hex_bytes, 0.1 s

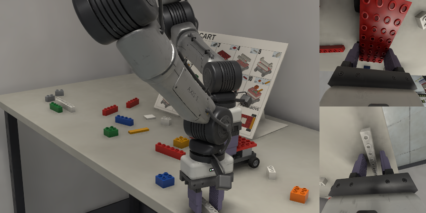R 95 467 856, 0 100 0, -92 0 -38, 36. L 147 425 1065, 0 100 0, 54 0 -84, 63. Base. Camera 488, 0 29 96, 100 0 0

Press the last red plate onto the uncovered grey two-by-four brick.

8067FD8118008008009F28028007CD8008008006F2800800800
